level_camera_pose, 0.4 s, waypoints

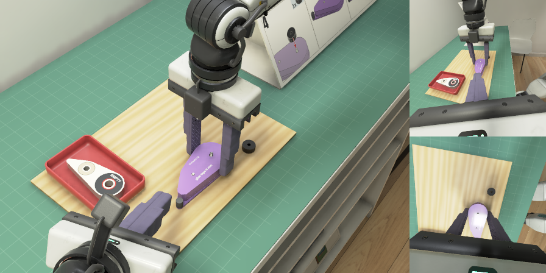R 24 625 538, 0 100 0, 78 0 -63, 55. L -43 556 395, 29 49 82, 94 0 -33, 0. Base. Camera 652, 2 73 68, 100 -3 0
R506656385500600500578500437055 L489639349529549582594500467000 B500500500

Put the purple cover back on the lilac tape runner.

R506656385500600500578500437070
